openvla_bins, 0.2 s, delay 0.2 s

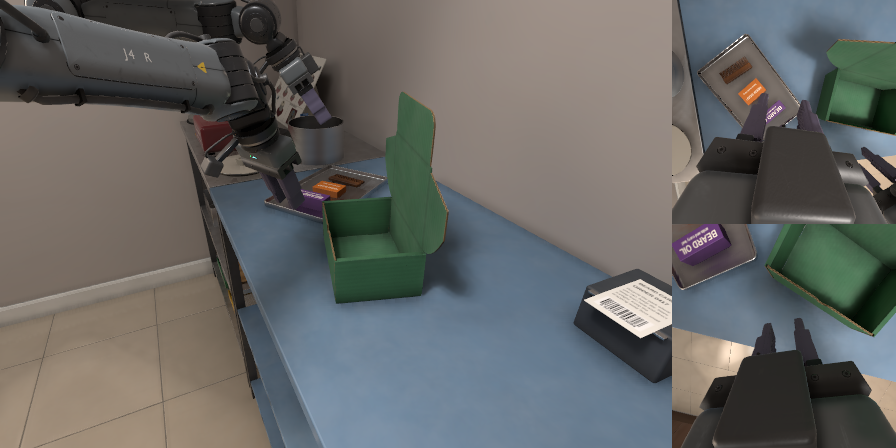R -84 -49 688, 27 67 69, 75 31 -59, 30. L -32 -238 830, 53 68 51, 17 50 -85, 44. Base. Camera 425, -2 -88 -48

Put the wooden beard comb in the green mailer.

128 128 128 128 128 128 81 128 128 128 128 128 128 118 128 129 128
